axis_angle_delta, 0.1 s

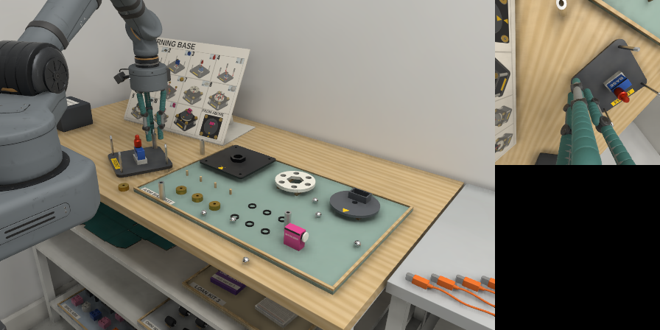R 553 306 853, 0 0 -100, -40 -92 0, 23. Camera -171 -648 1319, 69 58 -43, 64 -77 1

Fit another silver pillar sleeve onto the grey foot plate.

position: 0.1 -0.1 3.7; rotation: -0.48 0.87 0.07 0.1
